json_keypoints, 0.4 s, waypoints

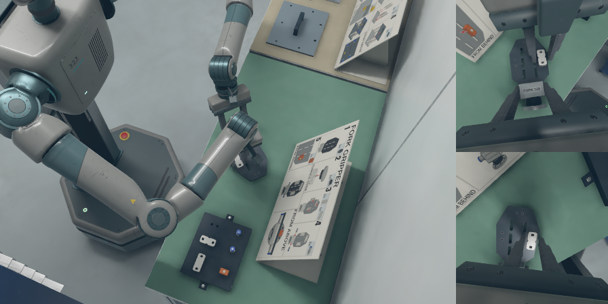R 567 7 29, -6 5 -100, -70 -72 1, 35. L 532 97 35, 29 -28 -92, -69 -72 0, 60. Base. Camera 770 -591 1415, -16 40 -90, 94 35 -1
{"right": {"points": [574.8, 1.3, 148.7, 586.6, 26.7, 28.8, 548.4, -12.6, 29.3]}, "left": {"points": [497.3, 129.8, 144.6, 504.0, 68.0, 34.5, 559.5, 125.6, 34.6]}, "base": [0.0, 0.0, 0.000]}

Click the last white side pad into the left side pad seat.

{"right": {"points": [576.8, -19.9, 195.0, 589.0, 6.4, 75.0, 551.3, -37.5, 75.5]}, "left": {"points": [497.4, 130.5, 145.6, 507.6, 72.3, 35.5, 556.0, 122.5, 35.6]}, "base": [-0.1, 0.0, 0.000]}
